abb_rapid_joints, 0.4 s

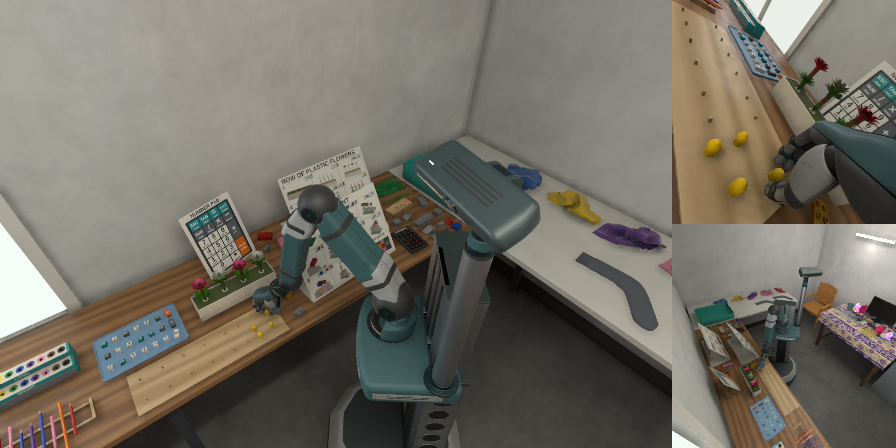R joints 22 33 134 -24 0, 479 -150 29, 0 0 -100, 93 -37 0, 24, tips 16 27 125, 24 66 126, 6 67 125. Torso joints 625. Base. Camera 151 690 1192, 6 -75 -66, -100 -6 -3
MoveAbsJ [21.6,32.5,134.4,-24.1,-0.1], vmax, fine, tool0;
g_MoveTo 24.3;
Set_thumb [15.6,27.1,124.5];
Set_index [23.9,65.9,125.9];
Set_middle [6.2,66.9,125.2];
Set_torso [624.7];
Set_base [0.0,0.0,0.0];

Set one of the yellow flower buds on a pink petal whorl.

g_MoveTo 7.3;
Set_thumb [14.7,34.8,124.5];
Set_index [23.9,54.2,125.9];
Set_middle [6.1,57.6,125.7];
Set_base [-0.1,0.0,0.0];
